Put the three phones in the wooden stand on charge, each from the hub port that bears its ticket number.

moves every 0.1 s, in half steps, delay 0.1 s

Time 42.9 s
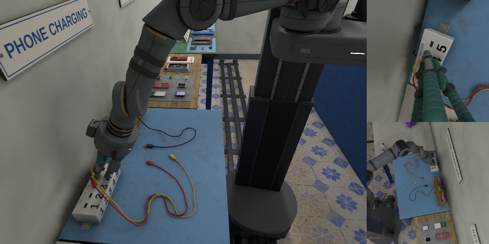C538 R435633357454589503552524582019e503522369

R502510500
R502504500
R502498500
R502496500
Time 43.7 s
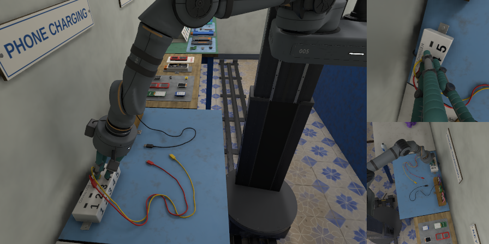C538 R435633357456590503553523582019e502520370

R506514501499496512500
R504516502500492502500
R502518500498504498500
R500518498500518496500
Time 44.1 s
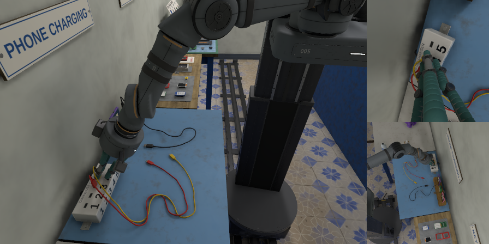C538 R436633357448586500548529583019e511526369

R502522498500510496500
R502526500500496498500
R502526502498492498500
hold
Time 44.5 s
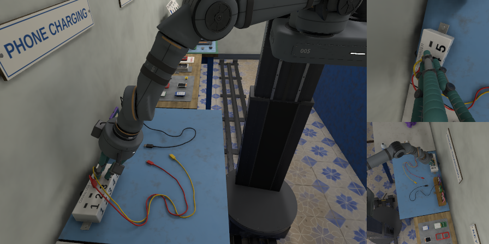C538 R436633357448586503553529580019e510526368

R502518500
R502508500
R502502500
R502496500
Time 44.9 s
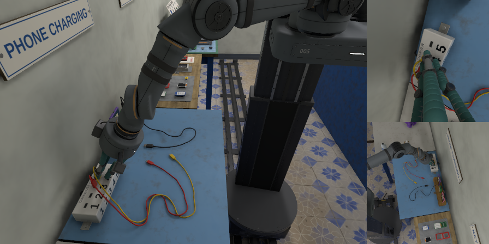C538 R436633357449586502551529581019e511526368

hold
hold
R502496500
hold
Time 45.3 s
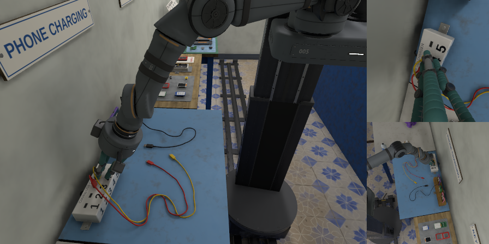C538 R436633357450586502551528581019e510525368

hold
R502496500500500500510
R502496500500500500504
hold
hold
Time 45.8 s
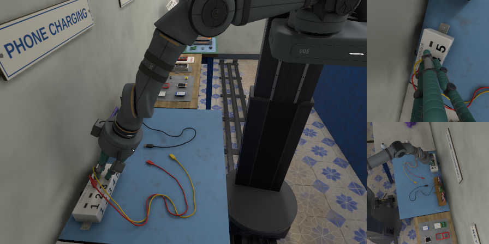C538 R436633357450586502551528581023e510524368

R506490499
R518474500
R538458498504498500503
R563448497510492499500
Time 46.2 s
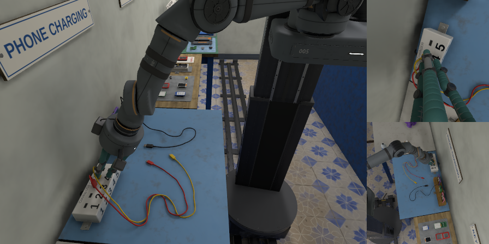C538 R437630357450586502551528581023e512521368

R573450494522482498500
R573462496538472498500e562466463
R569478498551466496500
R562486503555464492500
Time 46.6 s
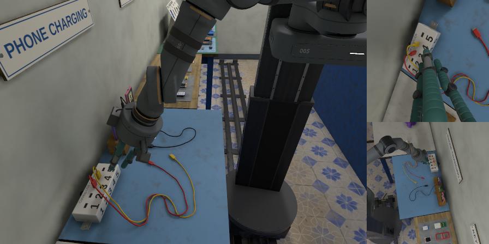C538 R452620356449586508540515590026e525511363

R557492508556464486500
R553494514556464482500
R548496517557464478500
R548498517555462474500
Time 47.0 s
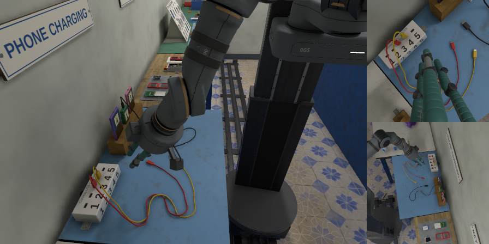C538 R465617358451582528513475596026e530507353

R546498519554458470500
R546500521552454468500e509510473
R546502523552450466500
R548502523552446464500
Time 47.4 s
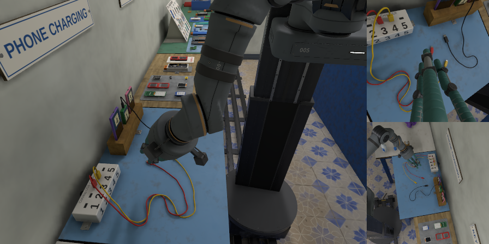C538 R475617362455577545475441576026e531508346

R546506525553444462500
R545512527551442461500
R545520527551442461500
R545530527551444461500
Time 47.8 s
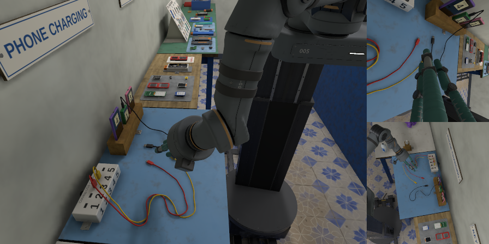C538 R485618367454570555433432530026e533511341

R538544524548452463500
R526554521542460466500
R514554516531472475500
R505546509518486486500
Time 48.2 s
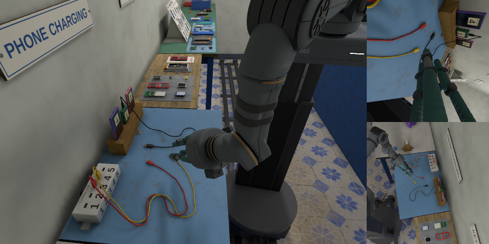C538 R493627373450562561415452479026e536522336

R502532504507494495500
R500514502502498498500
hold
hold
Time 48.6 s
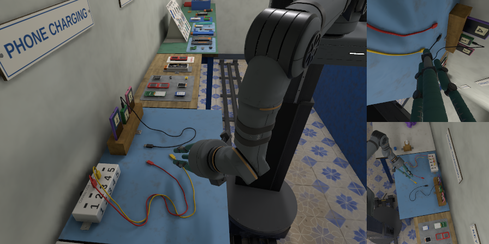C538 R493634374450560563414460469026e536531335

hold
R495504511
R489512523
R484520534
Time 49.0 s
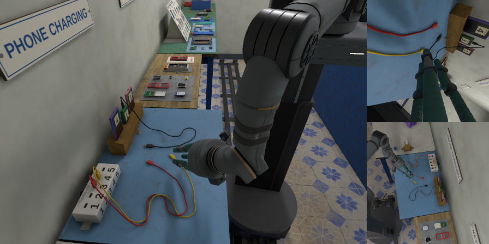C538 R493635376450560563414460469026e536531336

R481526540500498500500
R482530538
R485530530
R490524519
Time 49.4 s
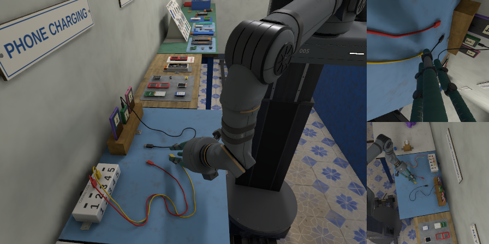C538 R489641384450560562414460469026e530536341

R493518509
R498512504
R500508502
hold
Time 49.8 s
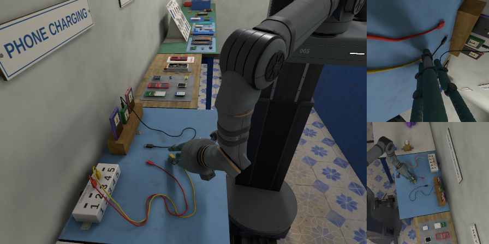C538 R488643386449560562414460468026e528540343

R500508502498500498490
R500508502498500498490
R500508502498500500490
R500506502500500500490
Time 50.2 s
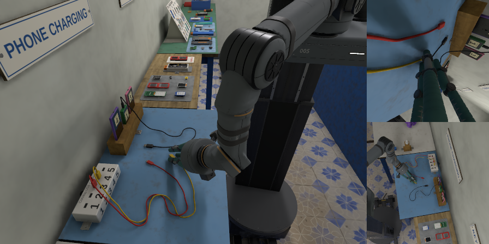C538 R488644386449560562414460468018e528540343

R498504502500500500491
R498504502500500500492
R498502502500500500492
hold
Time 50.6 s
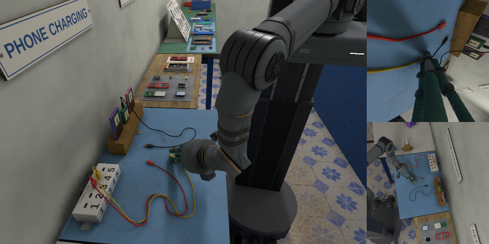C538 R488644386449560562414460468016e528540343

hold
hold
R500480502
R498456502496502502500
R496432504487508511500
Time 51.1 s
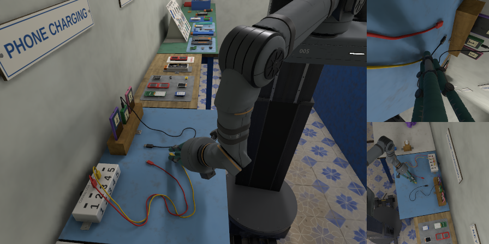C538 R488641386449560561414460468016e528539343

R493416505475516521500
R491414507463520528500
R487422511454522533500
R482430514450524535500e505412563
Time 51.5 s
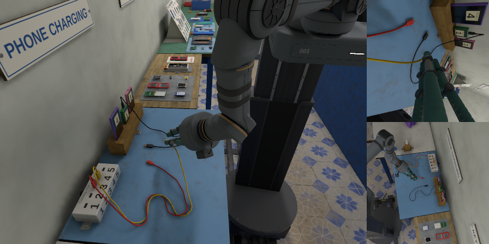C538 R485622387444566551422438494016e524514349

R478434516446526532500
R478438516445528528500
R472444517443530526500
R464450518441536522500
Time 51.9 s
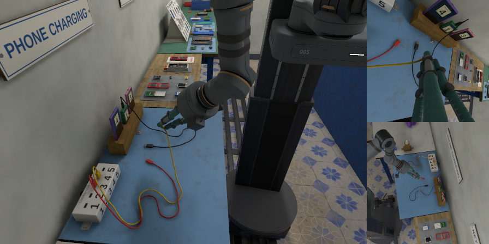C538 R481610390439570537437429531016e526500361

R460454520439538519500
R457458521440542517500
R453462523440548515500
R449466523440552513500
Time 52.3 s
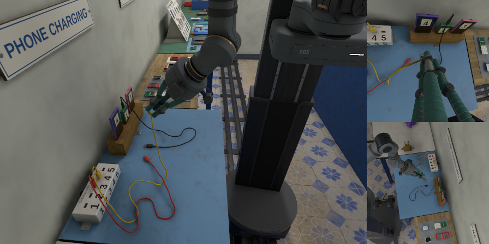C538 R472600394438575523464446576016e527487377

R447468522440556512500
R443470522441558510500
R441472522443560510500
R435478523445558510500
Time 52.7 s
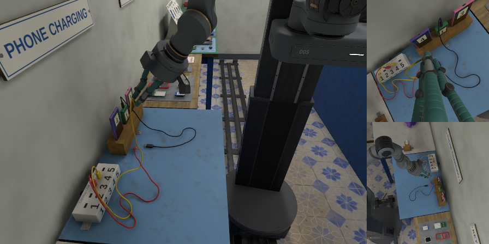C538 R459593400440579515512490599016e526480389

R429490520447556508500
R430512516453548505500
R436532511463536506500e472552519
R457540505477520506500
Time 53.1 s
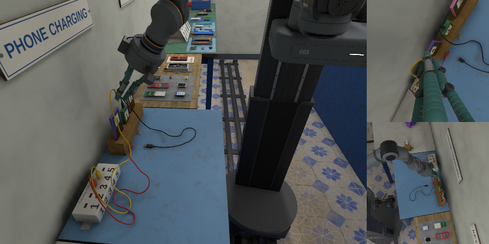C538 R445593403442581510544521587016e522483394

R482536500492508503500
R496522496
R500510498
R500502500
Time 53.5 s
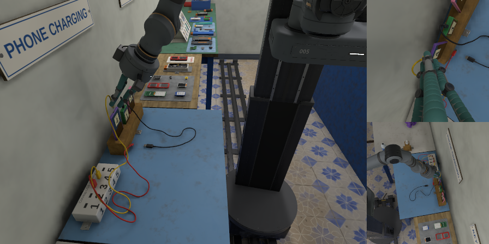C538 R441600403441580508549528583016e518491395

hold
hold
hold
hold
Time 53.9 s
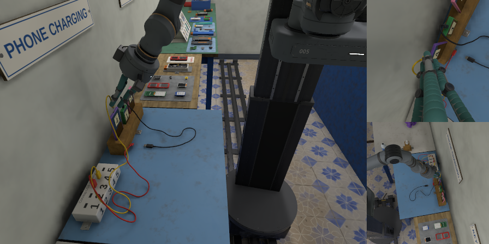C538 R441600404441580508549528583016e518491395

hold
hold
hold
hold
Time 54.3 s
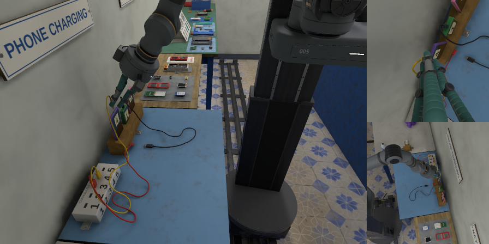C538 R441600403441580508549528583016e518491395

hold
hold
hold
hold
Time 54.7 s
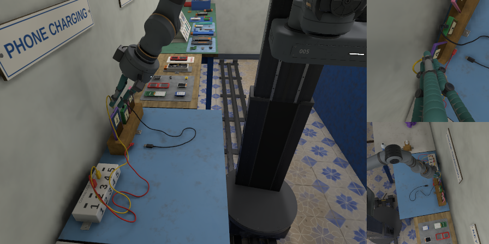C538 R441600403441580508549528583016e518491395

hold
R498506496498500500500
R497512494496500500500
R496514496
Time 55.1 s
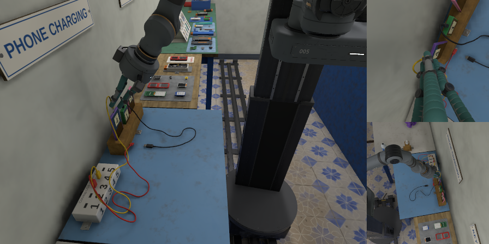C538 R441601403441581507549528583016e518491395

R498512500
R498508500
R500510500
R500512500
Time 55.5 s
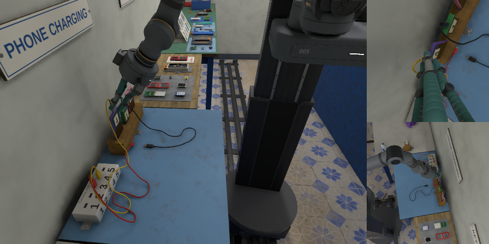C538 R441603403441580507549529582016e517493395

R500514500
R500516500
R500516500
R500512500
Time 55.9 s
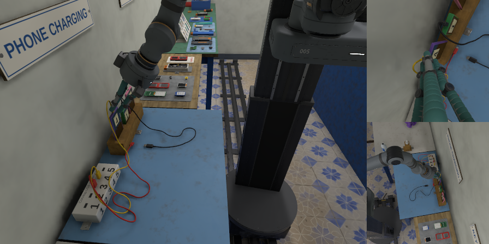C538 R441604403440580507548529583016e516495395

hold
R502512500498500498500
hold
hold
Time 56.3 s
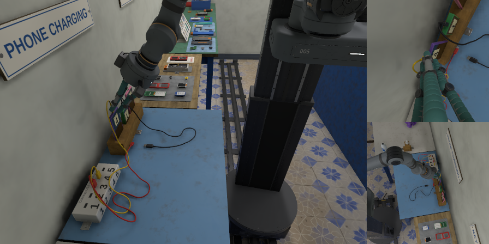C538 R441604403440580506548530582016e516495396

hold
R500512500501500494500
R500512500499500492500
R500516500
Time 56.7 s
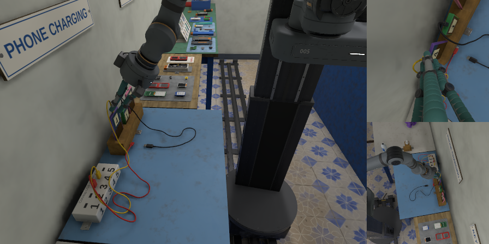C538 R441604403441580506548530582016e516495396

R500522500
hold
hold
R500514498
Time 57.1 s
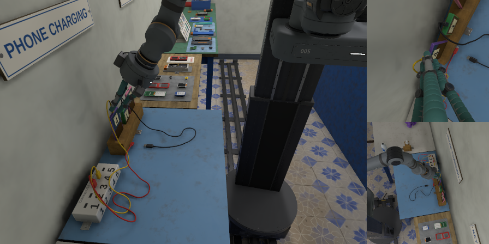C538 R441604403440580506548530582016e516495396

R500508498
R500504500
R500500500
hold
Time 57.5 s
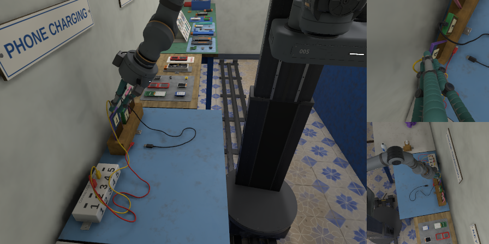C538 R440604403442581506549529582016e516494396

hold
hold
R502500498500500500510
R500500498500500500508
R500500500
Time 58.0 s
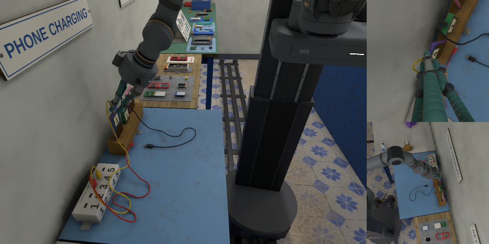C538 R441604403443582506549529582021e516494396

hold
R502498500
R516482498
R537468496502498500500
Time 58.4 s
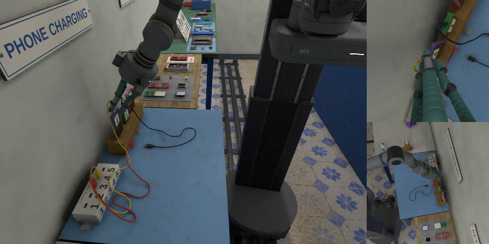C538 R441604403442582506549529582024e516494396

R563462493510490499503
R584468489520480500500
R583484479534466500500
R570502468547452497500
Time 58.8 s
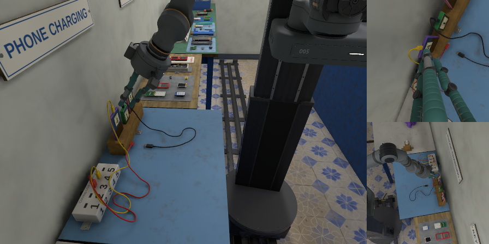C538 R453597401442581507542523588027e526485394

R549514455555446496500
R532518447559444494500
R523518442561444493500
R516516443559446490500
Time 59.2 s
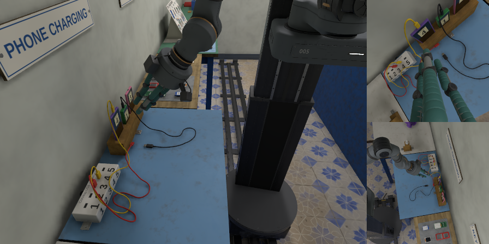C538 R465598392439578514505486599027e530485384

R510516445560446488500
R506516444562446489500
R504516444562446487500
R504516446562446485500
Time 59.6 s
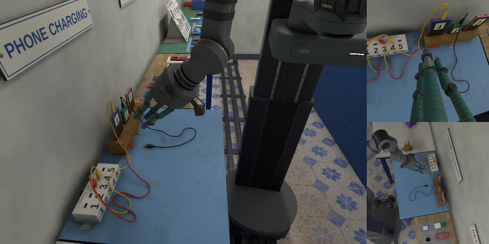C538 R468602380437574523465446577027e528489368

R504520448562448485500
R502524448562450483500
R502530448562450481500
R502536450563452479500
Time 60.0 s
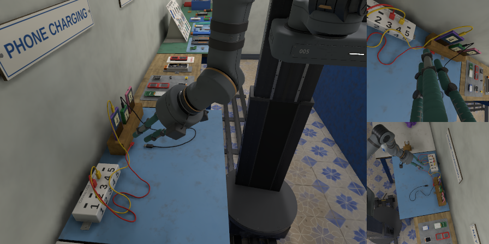C538 R468606369434569531436428526027e528497353

R501546454563454479500
R499554458561456477500
R496562467555460478500
R494564479546466481500
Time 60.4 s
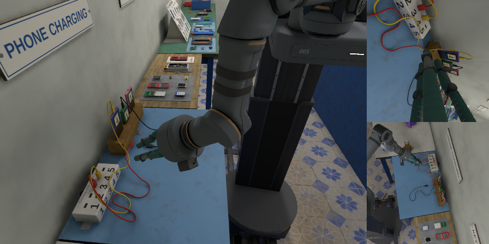C538 R469616358433563539426441469027e530512341

R495556489530476485500
R496544496515488492500
R498524500506494497500
hold
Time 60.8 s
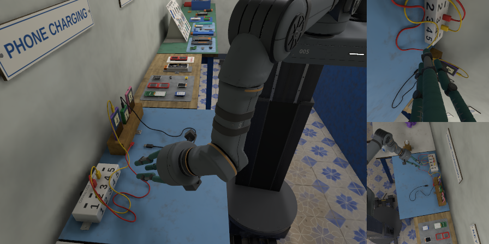C538 R468628356433560543428460444027e530527338

R500500498
hold
R498502500
R493506507
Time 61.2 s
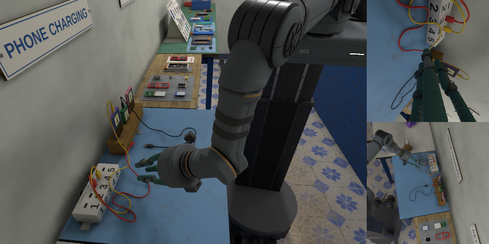C538 R468629355432560543429460442027e530528338

R486512515500502502500
R479520522500504502500
R475526525502506502500
R471532529502506502500
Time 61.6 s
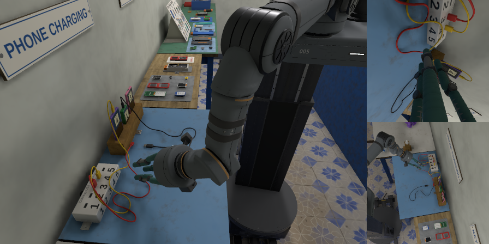C538 R464632359433559544428460444027e528531340

R471536529502504502500
R473534527502502502500
R480528520500500502500
R489522511
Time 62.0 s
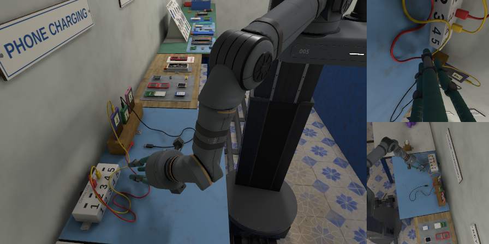C538 R458639365433557547427460445027e524541345

R494516503500500500473
R496508500500500500500
hold
hold
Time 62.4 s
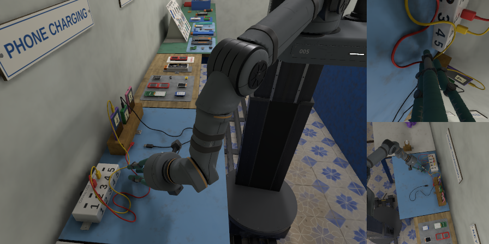C538 R457642366433557547427459446019e523545347

R502500500
hold
hold
hold
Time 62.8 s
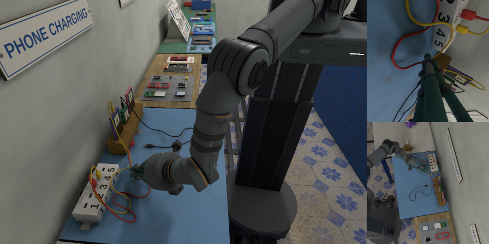C538 R457642366433557547427459446005e523545347

hold
R505496494
R511490487
R518486480500498500500
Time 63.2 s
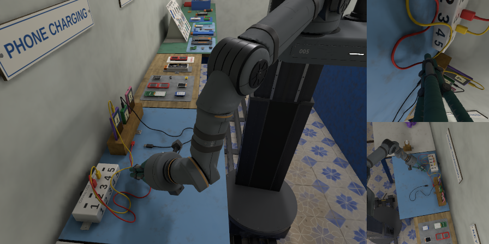C538 R458642365433557547427459446004e524545346

R523482476500496498500
R530478469498496498500
R538478466498496498500
R546478465500494498500
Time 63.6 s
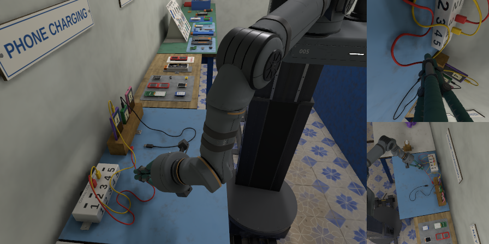C538 R463637359432559544428459444004e527539342

R550480467500492498500
R553482472498492498500
R557488478498492496500
R560494485500490496500
